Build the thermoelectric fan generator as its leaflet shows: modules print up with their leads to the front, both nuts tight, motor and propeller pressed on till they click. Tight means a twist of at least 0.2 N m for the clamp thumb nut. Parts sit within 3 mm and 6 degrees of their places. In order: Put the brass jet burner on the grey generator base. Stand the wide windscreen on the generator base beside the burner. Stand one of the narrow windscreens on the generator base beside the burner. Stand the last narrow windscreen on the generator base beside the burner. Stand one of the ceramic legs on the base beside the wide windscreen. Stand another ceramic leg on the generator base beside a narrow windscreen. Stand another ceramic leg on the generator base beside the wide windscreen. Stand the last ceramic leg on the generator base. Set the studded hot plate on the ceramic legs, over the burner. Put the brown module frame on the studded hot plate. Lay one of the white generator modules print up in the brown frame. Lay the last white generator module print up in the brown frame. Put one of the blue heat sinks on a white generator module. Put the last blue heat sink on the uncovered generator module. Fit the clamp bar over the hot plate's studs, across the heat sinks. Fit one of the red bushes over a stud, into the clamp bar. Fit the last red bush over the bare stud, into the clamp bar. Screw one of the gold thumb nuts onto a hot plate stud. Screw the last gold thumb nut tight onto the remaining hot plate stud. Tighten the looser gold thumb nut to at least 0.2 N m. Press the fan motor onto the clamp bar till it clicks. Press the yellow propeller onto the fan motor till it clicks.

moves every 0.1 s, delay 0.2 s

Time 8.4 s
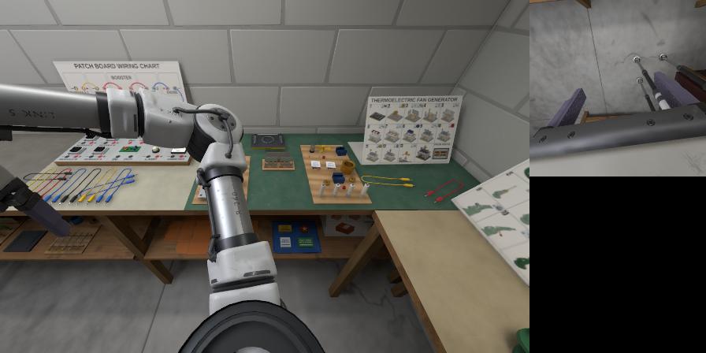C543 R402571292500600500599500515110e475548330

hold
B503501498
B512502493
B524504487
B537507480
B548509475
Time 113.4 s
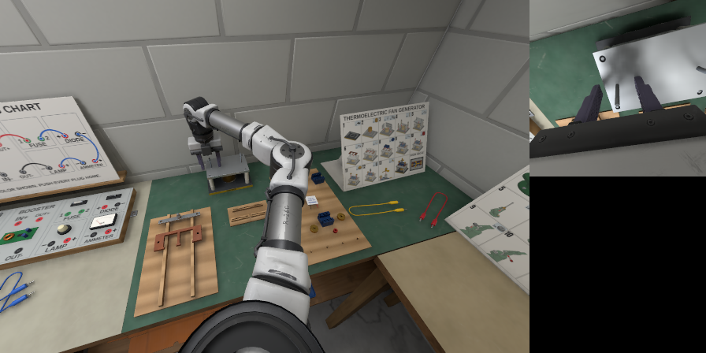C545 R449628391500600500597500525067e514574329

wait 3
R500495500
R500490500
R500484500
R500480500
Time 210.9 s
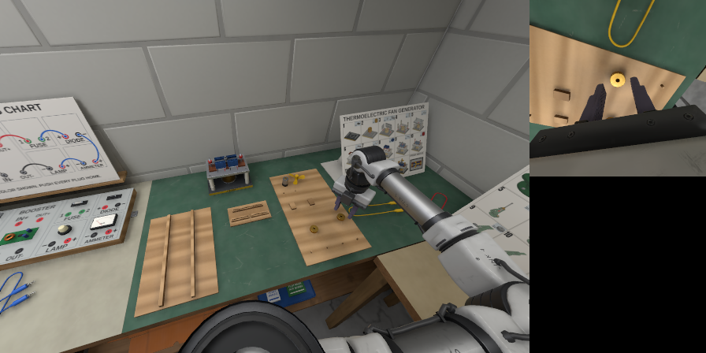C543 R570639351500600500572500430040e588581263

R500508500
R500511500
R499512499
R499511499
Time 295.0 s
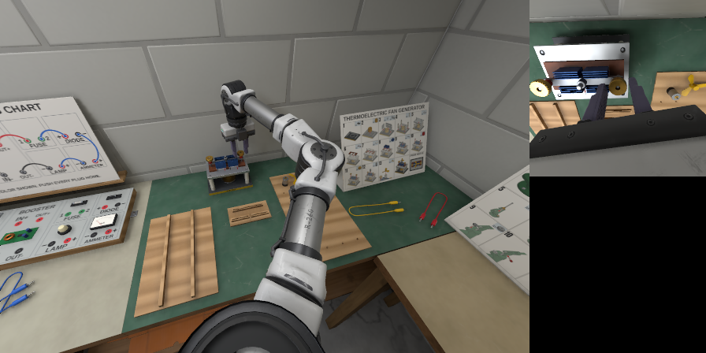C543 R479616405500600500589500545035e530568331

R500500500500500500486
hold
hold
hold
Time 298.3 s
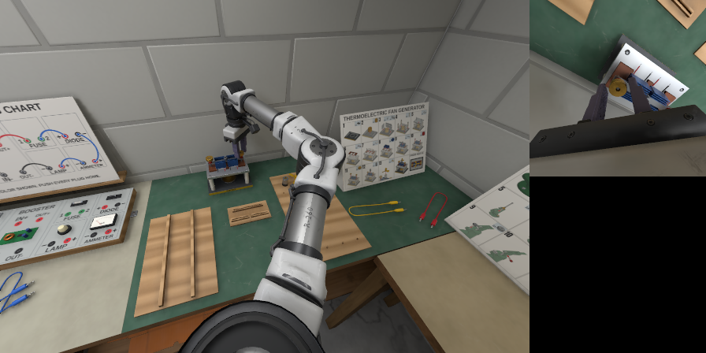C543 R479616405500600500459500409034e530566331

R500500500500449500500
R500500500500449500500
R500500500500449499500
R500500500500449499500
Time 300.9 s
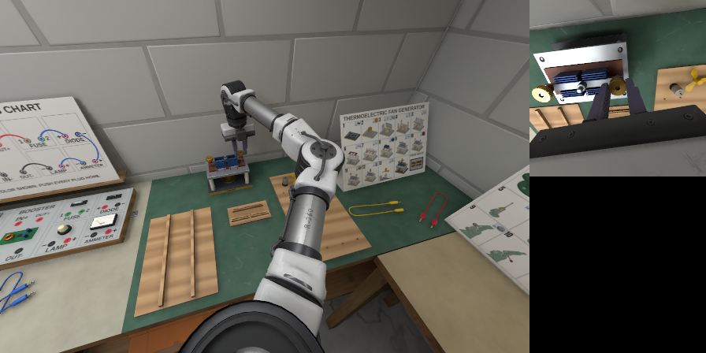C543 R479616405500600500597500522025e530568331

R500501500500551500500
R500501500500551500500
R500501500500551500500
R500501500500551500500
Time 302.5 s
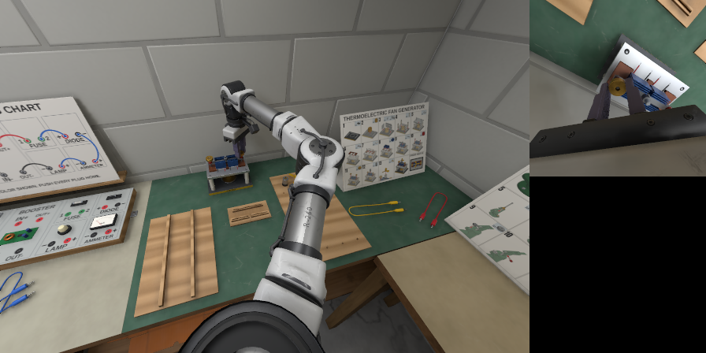C543 R479617405500600500451500413025e530566331

hold
hold
R500500500500499500500
R500500501500484500500
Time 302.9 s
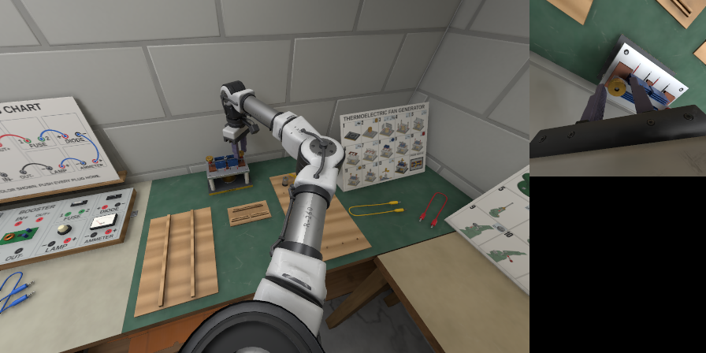C543 R479617405500600500451500413035e530566331

R500500501500464500500
R500500501500452500500
R500500500500449500500
R500499500500449500500
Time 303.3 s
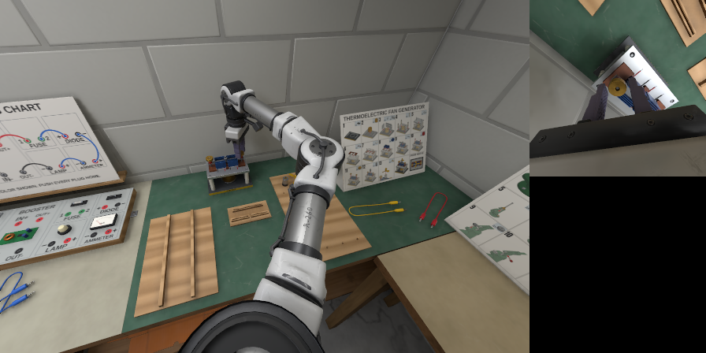C543 R479617405500600500500500400035e530567331

R500499499500449500500
R500500500500449500500
R500501500500449500500
R500500500500449499500
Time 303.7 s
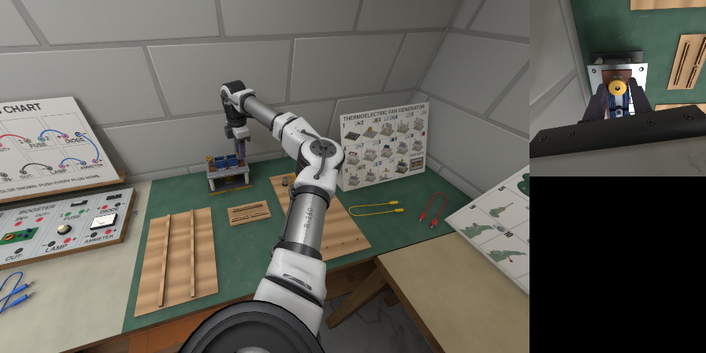C543 R479616405500600500567500425035e530567331

R500500500500449499500
R500500500500449500500
R500500500500449500500
R500500500500449500500
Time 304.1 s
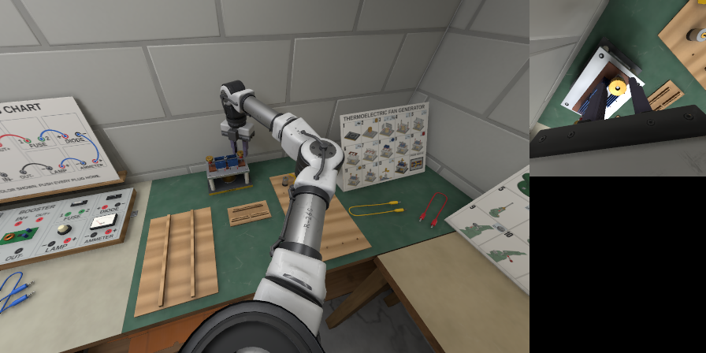C543 R479616405500600500598500480035e530568331

R500500500500450500500
R500500500500465500500
hold
R500500500500497500500
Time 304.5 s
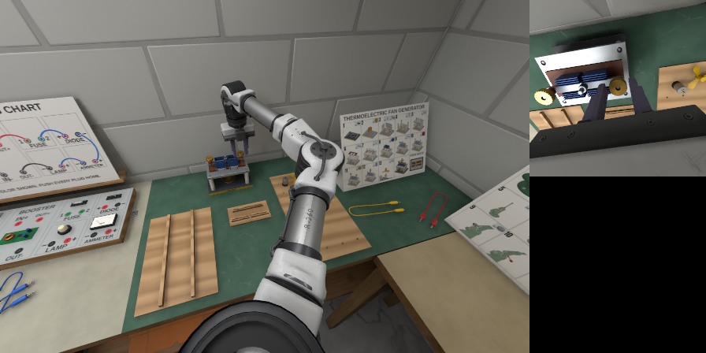C543 R479616405500600500589500545035e530568331

hold
hold
R500500500500501500486
hold
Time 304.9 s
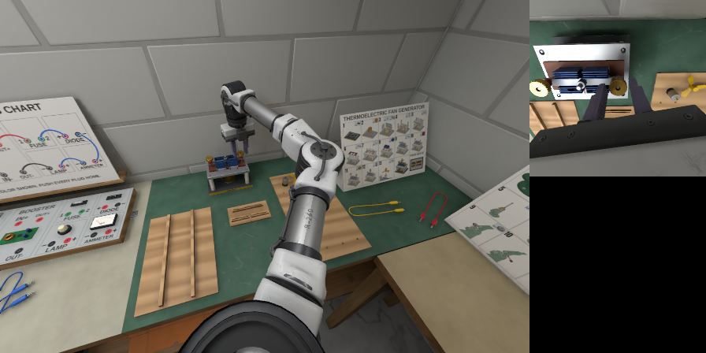C543 R479616405500600500589500546035e530568331

hold
hold
R500500500
hold
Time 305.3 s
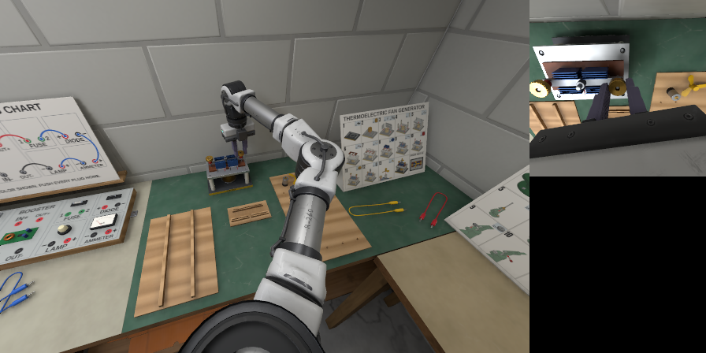C543 R479616405500600500589500545026e530568331

R500500500500501500500
R500500500500516500500
R500500500500535500500e499502501
R500500500500548500500
R500500500500551500500
R500500500500551500500
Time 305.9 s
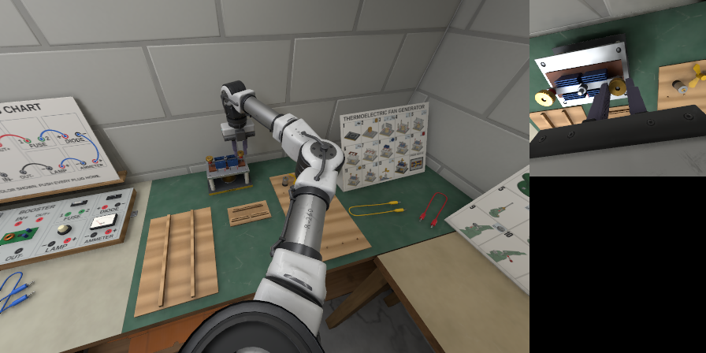C543 R479616405500600500599500515026e530569331

R500500500500551500500
R500500500500551500500
R501500500500551500500
R501500500500552500500
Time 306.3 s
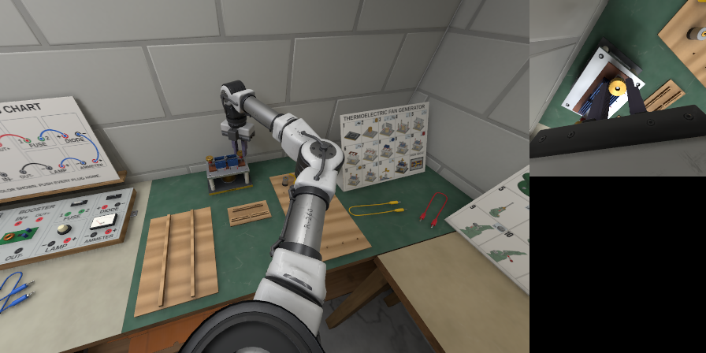C543 R479616405500600500578500438026e530568331

R501501500500552500500
R501501500500551500500
R501501500500551500500
R501501500500551500500
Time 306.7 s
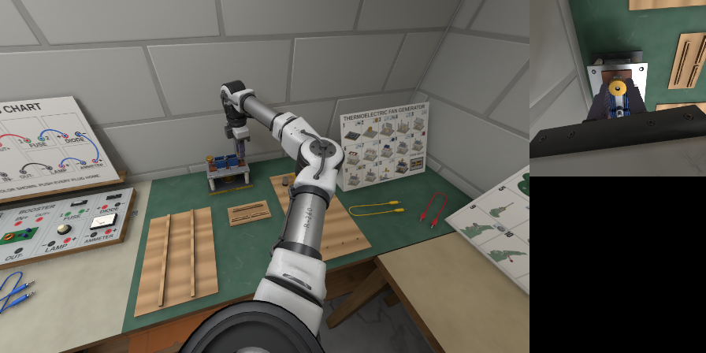C543 R479616405500600500516500401026e530567331

R501501500500550500500e502503499
R501501500500535500500
R501501500500516500500
hold
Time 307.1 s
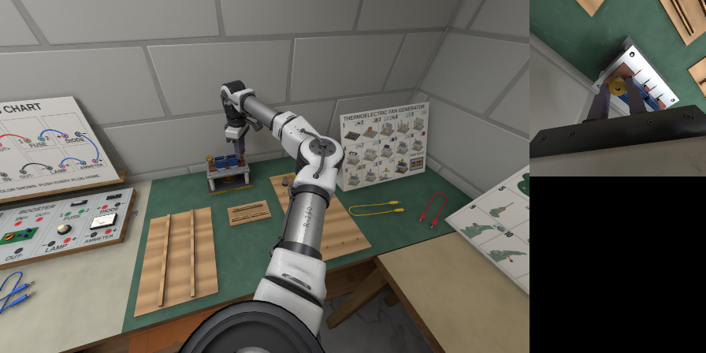C543 R479616405500600500456500410026e530567331

hold
R501501500500499500515
R501501500500499500509
hold
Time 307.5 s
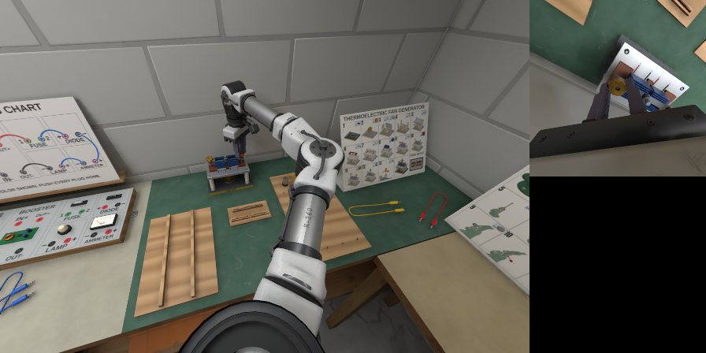C543 R479617405500600500450500413026e530567331

hold
hold
hold
R500500500500499500500
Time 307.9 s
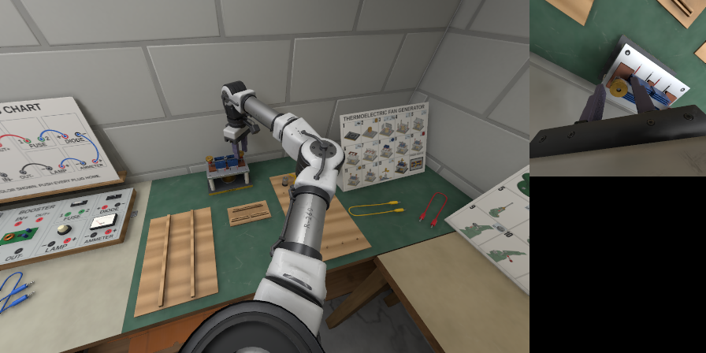C543 R480617405500600500451500413039e530567331

R499499500500484500500
R499499500500464500500
R499500500500452500500
R500500500500449500500
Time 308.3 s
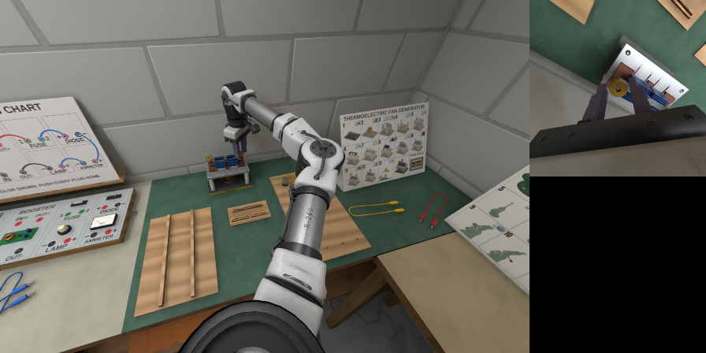C543 R479617405500600500464500407035e530567331

R500500500500449500500
R500499499500449500500
R500500500500449500500
R500500500500449500500
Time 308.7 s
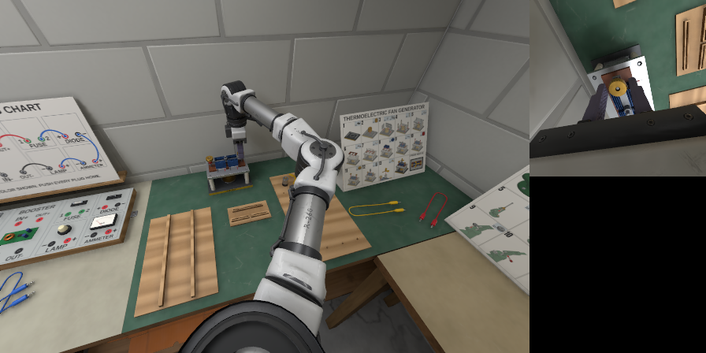C543 R479617405500600500535500406035e530568331

R500500500500449500500
R500500500500449500500
R500500500500449500500
R500500500500449500500
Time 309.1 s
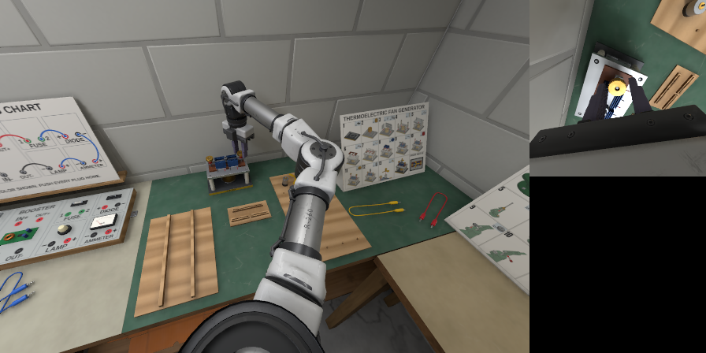C543 R479617405500600500589500453035e530568331

R500500500500449500500
R500500500500450499500
R500500500500465499500
R500500500500485500500
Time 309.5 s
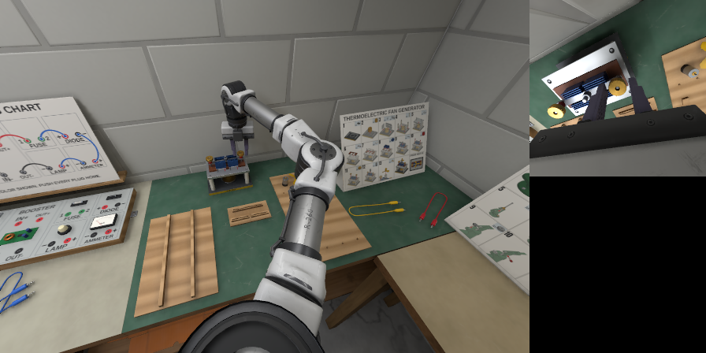C543 R479617405500600500597500524035e530569331

hold
R500500500500500500500
hold
R500500500500500500486
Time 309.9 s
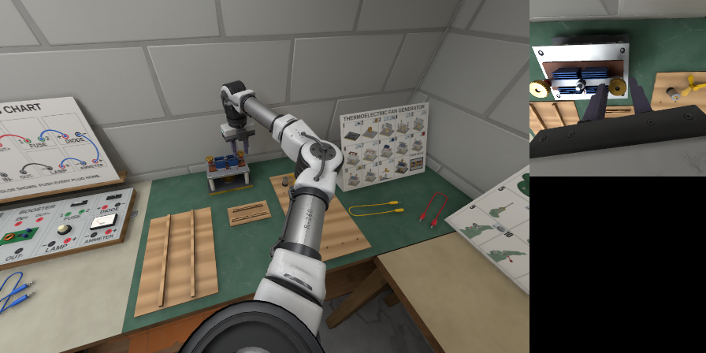C543 R479617405500600500589500545035e530569331

hold
hold
hold
hold
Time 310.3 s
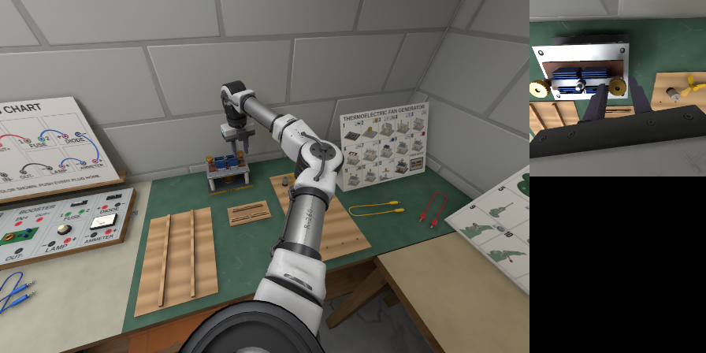C543 R479617405500600500589500545031e530569331

hold
R500500500500501500500
R500500500500516500500
R501500500500536500500
R501500500500548500500
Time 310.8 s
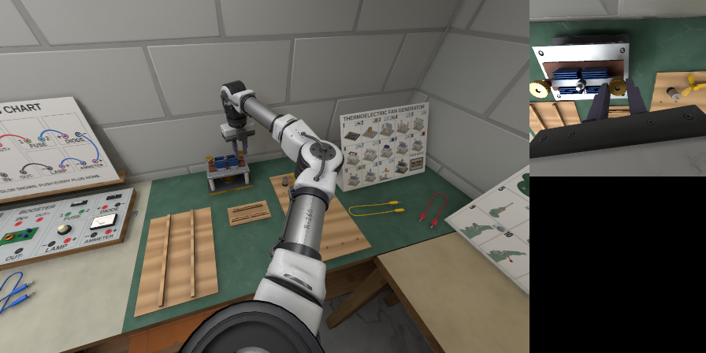C543 R479617405500600500593500538026e530569331

R501500500500551500500
R501500500500551500500
R501501500500551500500
R500501500500551500500
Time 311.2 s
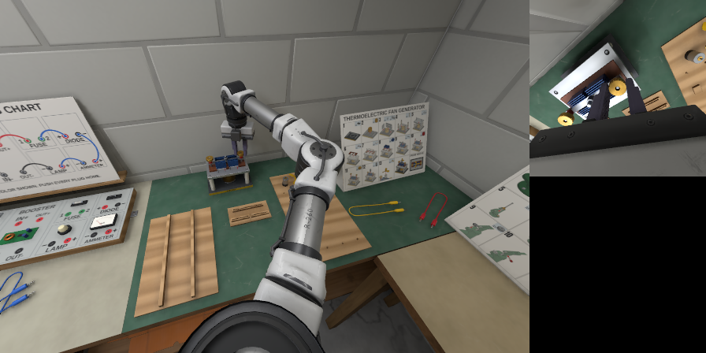C543 R479617405500600500595500469026e530568331

R501501500500551500500e501503500
R501501500500551500500
R501501499500551500500
R501501499500551500500
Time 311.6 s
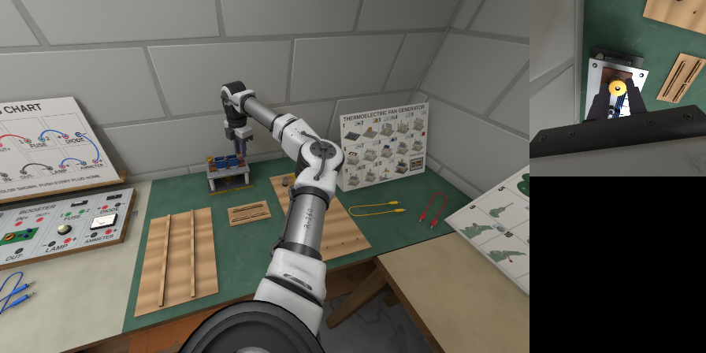C543 R479617405500600500543500410026e530568331

R501501500500551500500
R501501500500551500500
R500501500500550500500
R500501499500535500500
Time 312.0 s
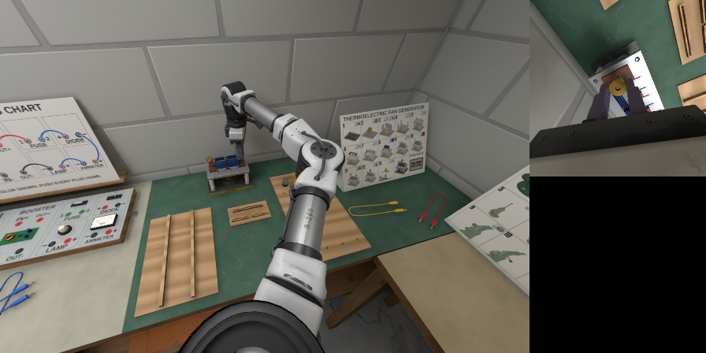C543 R479617405500600500472500404026e530568331

R500501499500516500500
hold
hold
R501501499500499500514
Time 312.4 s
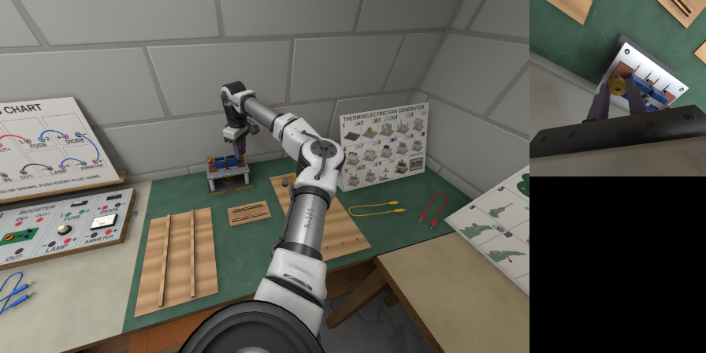C543 R479617405500600500451500413026e530567331

R501501499500499500509
hold
R500501500
hold
hold
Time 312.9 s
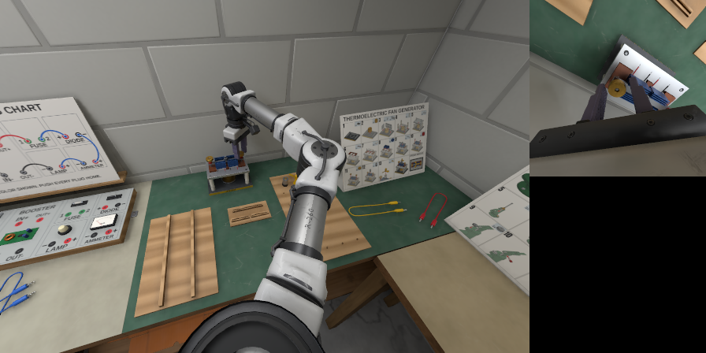C543 R480617404500600500451500413039e531567331

R500500500500499500500
R500499500500484500500
R500499500500464499500
R500500500500452499500
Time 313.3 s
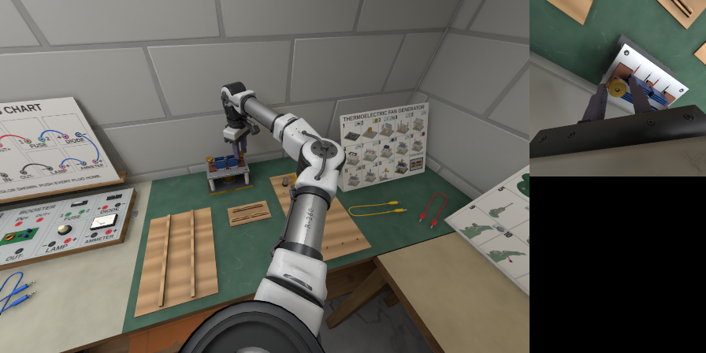C543 R479617404500600500458500409035e531567331

R500500500500449500500
R500500500500449500500
R500500501500449500500
R500500501500449500500
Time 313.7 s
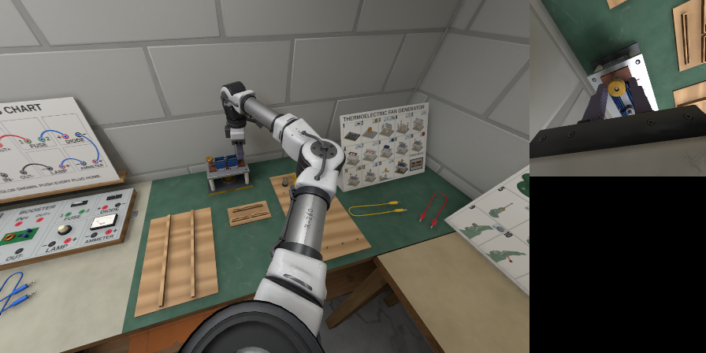C543 R479617404500600500527500404035e531568331

R500500500500449500500
R500499500500449499500
R500499500500448499500
R500500500500448500500
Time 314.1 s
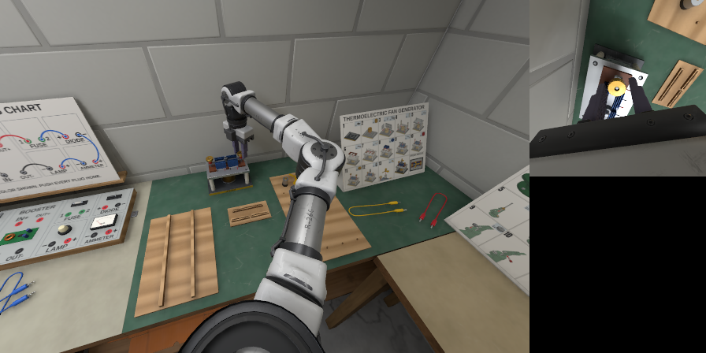C543 R479617405500600500584500446035e530568331

R500500500500449500500
R500500500500449500500
R500500500500450500500
R500500500500465500500
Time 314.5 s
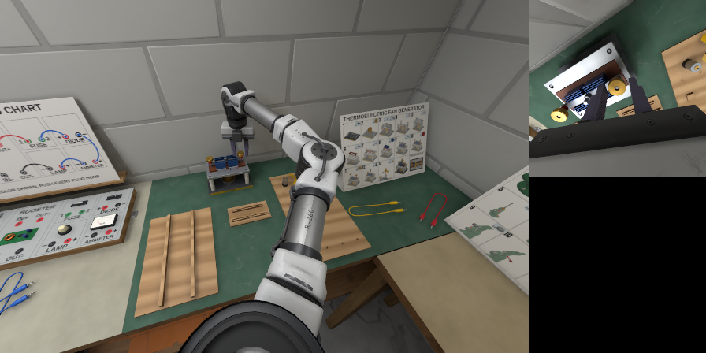C543 R479617405500600500597500525035e531569331

R500500500
R500500500500497499500
hold
hold
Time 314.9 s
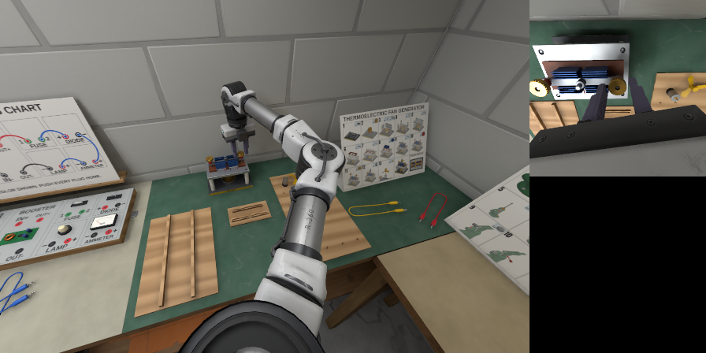C543 R479617405500600500589499546035e530569331

R500500500500501500478
hold
hold
hold
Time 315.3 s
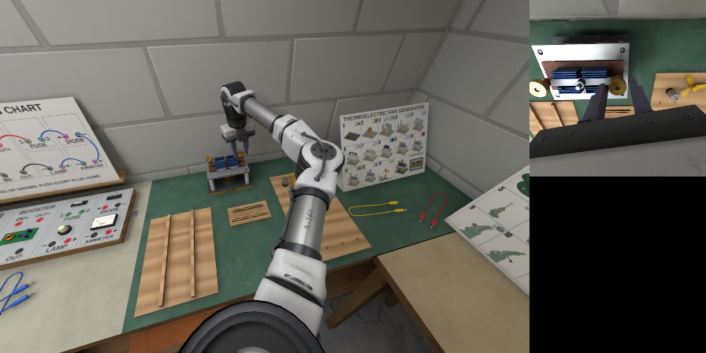C543 R479617405500600500589499546035e530569331

hold
hold
R500500500500501500500
R500500500500517500500
R500500500500539501500
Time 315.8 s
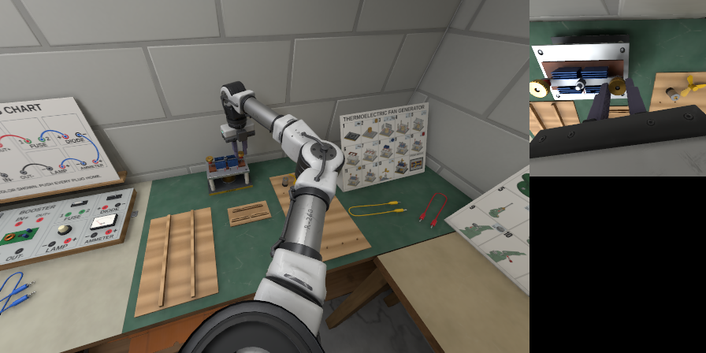C543 R479617405500600500589499545025e530569331

R500500500500553501500
R500500500500556501500e500501500
R500500500500556500500
R500500500500555500500
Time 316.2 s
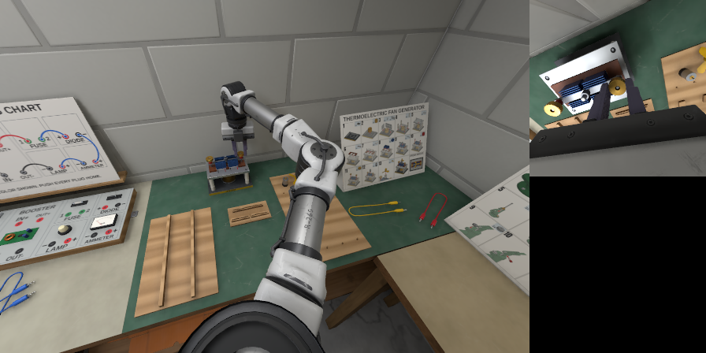C543 R479617405500600500598500482025e530568331

R500500500500546500500
R500500500500535500500
R500500500500527500500
R500500500500525500500
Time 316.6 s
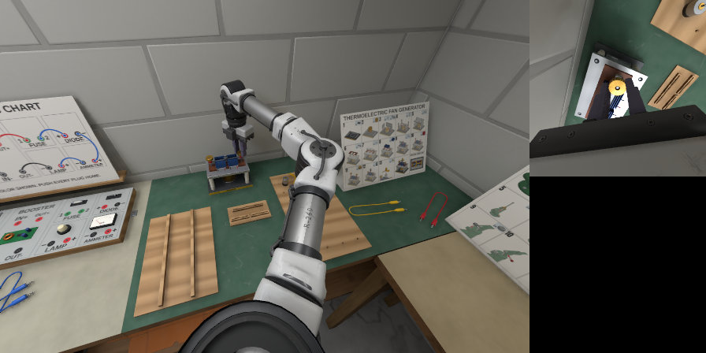C544 R477618400500600500567500426025e528568327

R500500500500525500500
R500500500500525500500
R500500500500525500500
R500500500500525500500
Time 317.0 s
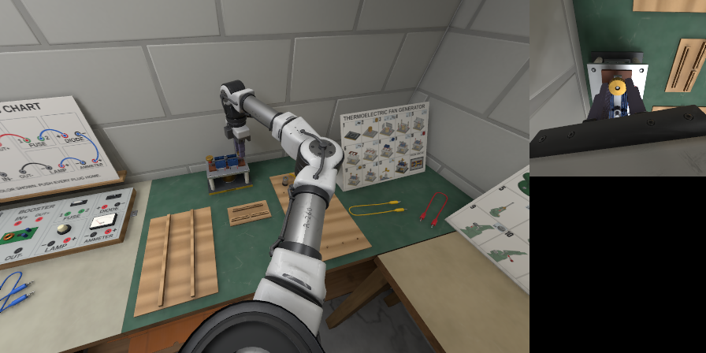C545 R478618398500600500536500407025e528569325

R500500500500517500500
hold
hold
R501500500500500500515
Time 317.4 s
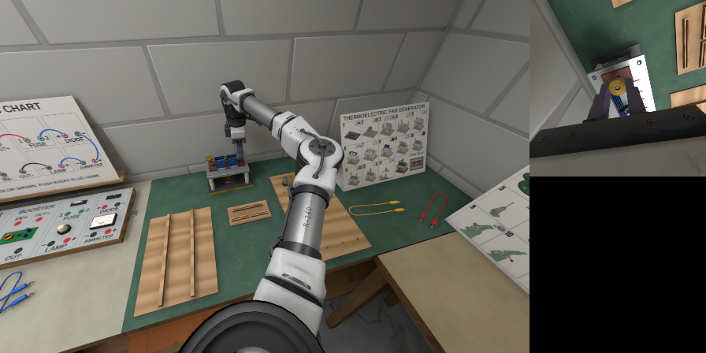C545 R477618398500600500513500401025e528569325

R501500500500500500510
hold
hold
hold
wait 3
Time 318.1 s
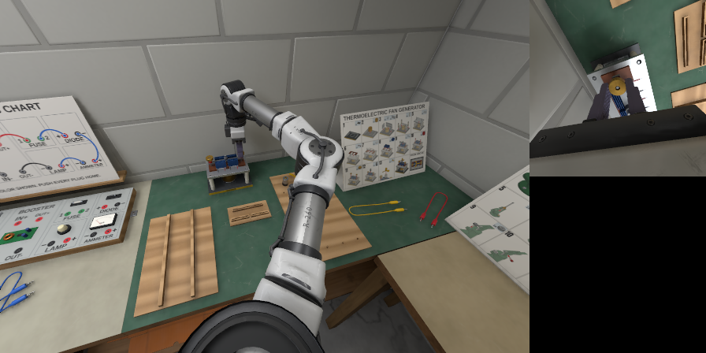C545 R478618398500600500512500401035e528569324

R499500500501499500500
R499500500500483500500
R500500500500463500500
R500500500500450500500
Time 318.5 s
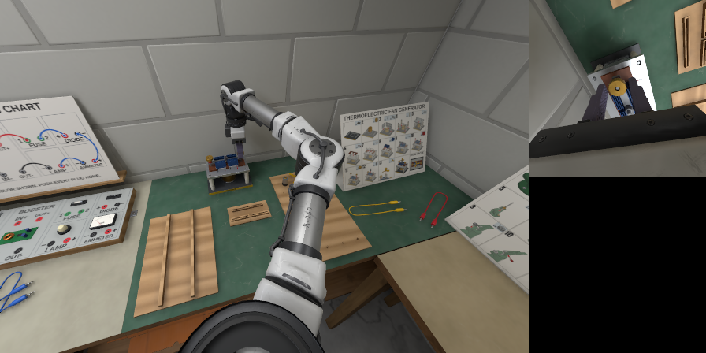C545 R478618398500600500528500404035e528569324

R500500500500447500500
R500500500500447500500
R500500500500447500500
R500500500500447500500
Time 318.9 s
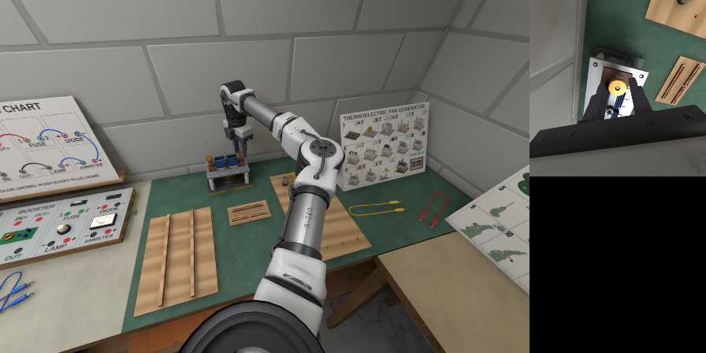C545 R478618398500600500581500441035e528569324

R500500500500446500500
R500500500500446499500
R500500500500448499500
R500500500500464500500
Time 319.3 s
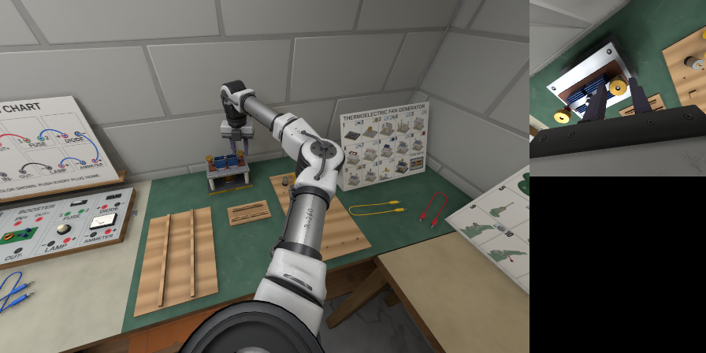C545 R478618398500600500599500513035e528570325

R500500500500484500500
hold
hold
R500500500500501500478
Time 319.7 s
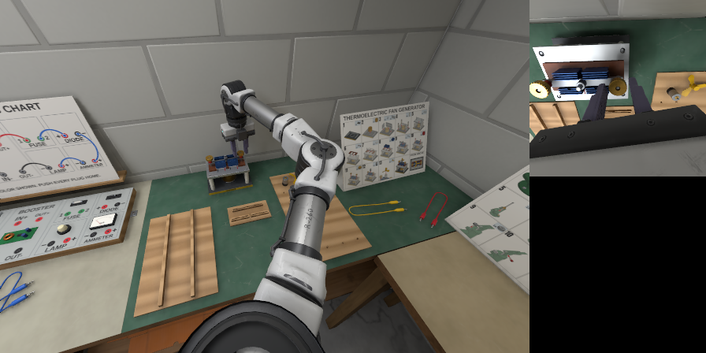C545 R478618398500600500590500544035e528570325

hold
hold
hold
hold
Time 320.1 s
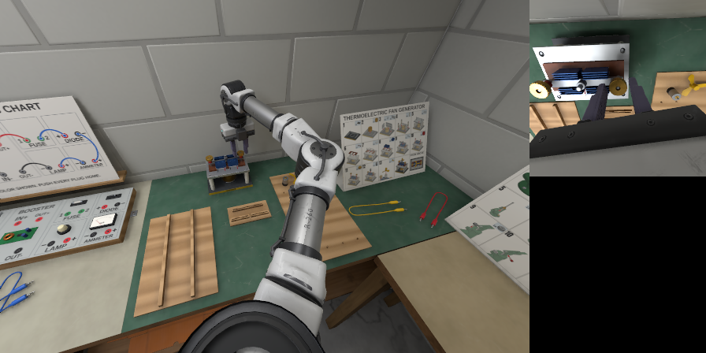C545 R478618398500600500590500544025e528570325

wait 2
R500500500500508500500
R500500500500518500500
R500500500500524500500
R500500500500525500500e500504501
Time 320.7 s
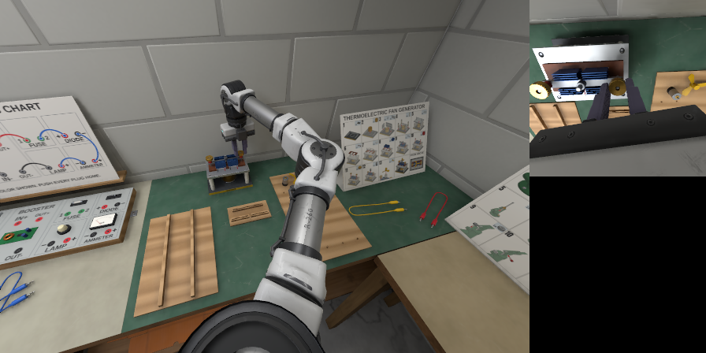C545 R478618398500600500593500537025e528570325

R500500500500525500500
R500500500500525500500
R500500500500520500500
R500500500500513500500
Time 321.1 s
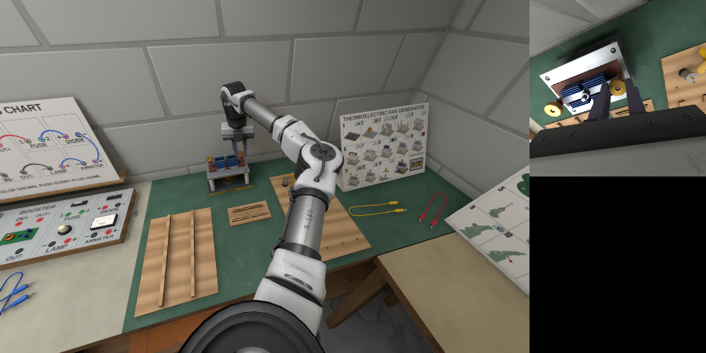C543 R479617405500600500600500499024e530569332

R500500500500509500500
R500500500500509500500
R500500500500509500500
R500500500500509500500
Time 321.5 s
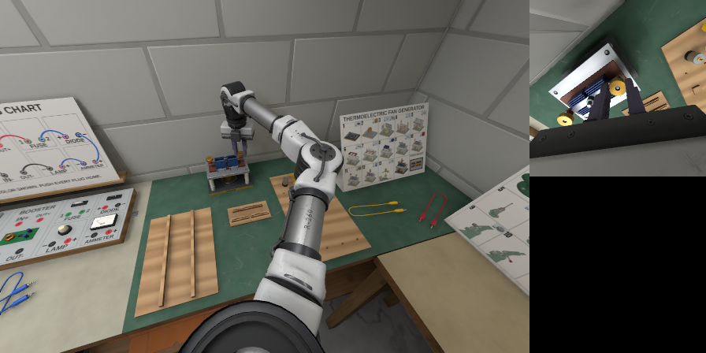C543 R479617405500600500598500483024e530569332

R501500500500509500500
R500500500500499500500
hold
hold
